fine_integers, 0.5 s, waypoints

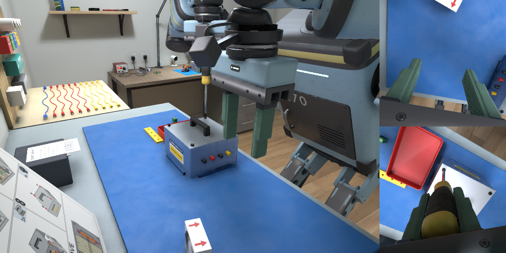R 427 -102 242, -1 -2 -100, -66 75 -1, 29. L 560 224 202, 0 -1 -100, 1 -100 1, 55. Base. Camera 779 472 365, -42 -81 -40, -88 47 -1
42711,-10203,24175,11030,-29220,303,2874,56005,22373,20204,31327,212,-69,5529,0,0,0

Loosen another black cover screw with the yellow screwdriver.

42774,-10144,24695,5520,-30682,161,0,56029,22386,20211,31326,214,-73,5529,13,-7,1
